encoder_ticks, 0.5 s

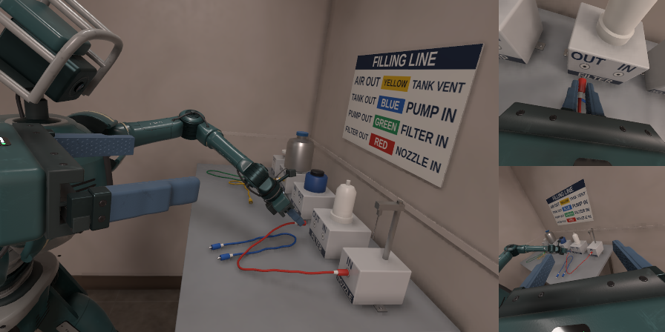R joints 20 55 61 126 -69 89 7, 300 -363 405, 80 60 -7, 59 -80 -8, 110. L joints 102 36 -118 88 -129 45 77, 665 201 68, 74 -1 -68, -1 -100 1, 15. Torso joints 354. Base. Camera 349 -646 495, 16 95 -29, 99 -13 10
2279,2673,2746,3486,1261,3063,2125,110,3204,2458,700,3049,580,2555,2920,15,354,0,0,2048

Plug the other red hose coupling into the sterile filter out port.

2278,2673,2746,3486,1261,3063,2125,110,3202,2456,700,3039,585,2541,2902,0,354,0,0,2048
